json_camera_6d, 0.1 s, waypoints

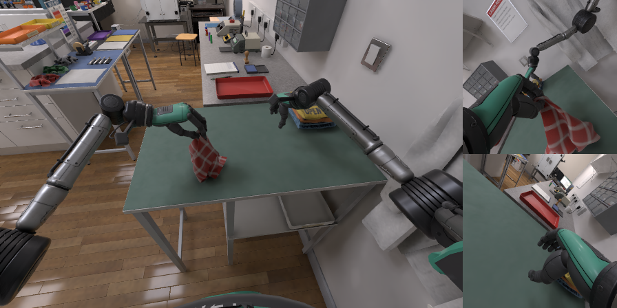R 173 -136 706, -3 56 83, -22 -81 54, 59, tips 15 10 124, 21 84 125, 4 84 125, -13 84 121, -28 87 109. L -92 -53 547, 53 49 69, -82 50 28, 0, tips 16 -48 121, 22 -57 125, 4 -54 125, -13 -51 122, -27 -52 109. Base. Head -8 45. Camera 1423, 0 -69 -73
{"right": {"position": [0.173, -0.136, 0.706], "rotation": [-0.975, 0.163, -0.151, -0.219, -0.813, 0.539], "gripper": 0.059, "thumb": [0.015, 0.010, 0.124], "index": [0.021, 0.084, 0.125], "middle": [0.004, 0.084, 0.125], "ring": [-0.013, 0.084, 0.121], "little": [-0.028, 0.087, 0.109]}, "left": {"position": [-0.092, -0.053, 0.547], "rotation": [0.211, 0.712, -0.669, -0.819, 0.503, 0.277], "gripper": 0.000, "thumb": [0.016, -0.048, 0.121], "index": [0.022, -0.057, 0.125], "middle": [0.004, -0.054, 0.125], "ring": [-0.013, -0.051, 0.122], "little": [-0.027, -0.052, 0.109]}, "base": [0.000, 0.000, 0.000], "head": [-0.140, 0.785]}

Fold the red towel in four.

{"right": {"position": [0.173, -0.136, 0.706], "rotation": [-0.975, 0.164, -0.150, -0.219, -0.813, 0.539], "gripper": 0.060, "thumb": [0.015, 0.010, 0.124], "index": [0.021, 0.084, 0.125], "middle": [0.004, 0.084, 0.125], "ring": [-0.013, 0.085, 0.121], "little": [-0.028, 0.087, 0.109]}, "left": {"position": [-0.141, 0.017, 0.562], "rotation": [0.218, 0.711, -0.669, -0.810, 0.514, 0.282], "gripper": 0.000, "thumb": [0.018, -0.065, 0.112], "index": [0.020, -0.043, 0.119], "middle": [0.005, -0.047, 0.121], "ring": [-0.013, -0.052, 0.122], "little": [-0.027, -0.053, 0.109]}, "base": [0.000, 0.000, 0.000], "head": [-0.149, 0.785]}
